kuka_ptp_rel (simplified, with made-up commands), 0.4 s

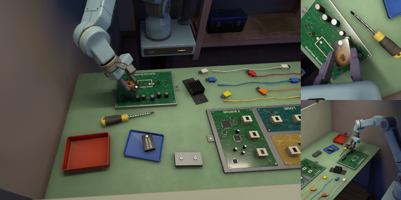R joints 31 40 12 82 3 71 65, 628 -152 100, 17 42 -89, 89 -46 -5, 33. Torso joints 464. Camera 1055 -79 570, -61 1 -79, 5 100 -3

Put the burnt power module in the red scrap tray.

PTP_REL {A1 -4.55, A2 8.41, A3 -8.24, A4 -19.26, A5 0.17, A6 -0.98, A7 22.86}
GRIP(0.3)
